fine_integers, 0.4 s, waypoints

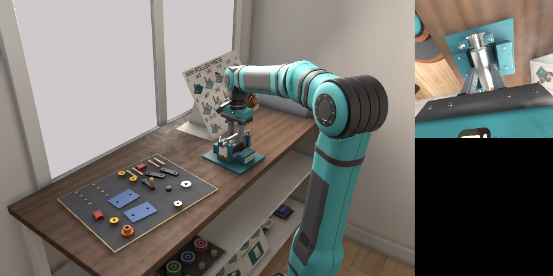R 407 -368 91, -1 1 -100, 95 -31 -1, 29. Camera 32 795 740, 34 -81 -47, -92 -39 2
40707,-36764,9071,-25336,-18420,0,2949

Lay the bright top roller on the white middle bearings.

40719,-36716,8008,-25341,-18425,-4,0
